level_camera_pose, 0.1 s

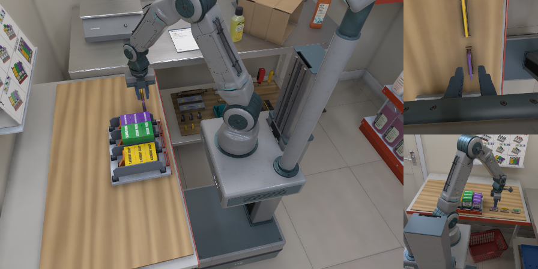R -209 837 902, 0 100 0, 97 0 24, 24. Base. Camera 918, 3 77 64, 100 -4 0
R448709476500600500597500524024 B500500500

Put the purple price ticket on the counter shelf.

R448713475
